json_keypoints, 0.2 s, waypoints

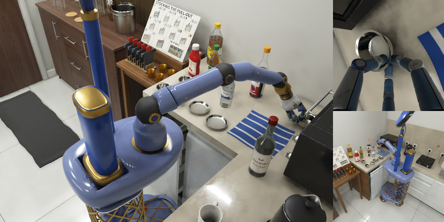R 772 -251 513, 36 -44 -82, -51 64 -57, 5, tips 0 -11 147, 8 5 146, -10 6 146. Base. Camera -400 -749 1480, 45 62 -65, 81 -58 1
{"arm": {"points": [729.2, -197.7, 611.8, 778.7, -258.7, 520.3, 765.7, -242.3, 505.9], "thumb": [0.0, -10.8, 146.5], "index": [7.8, 5.3, 146.1], "middle": [-9.9, 6.5, 146.1]}, "base": [0.0, 0.0, 0.000]}

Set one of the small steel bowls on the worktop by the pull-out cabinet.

{"arm": {"points": [721.6, -184.3, 657.8, 770.8, -243.3, 565.0, 760.4, -230.6, 553.6], "thumb": [0.0, 0.7, 140.9], "index": [-0.3, -1.2, 140.1], "middle": [1.2, -1.2, 139.4]}, "base": [0.3, -0.2, 0.001]}
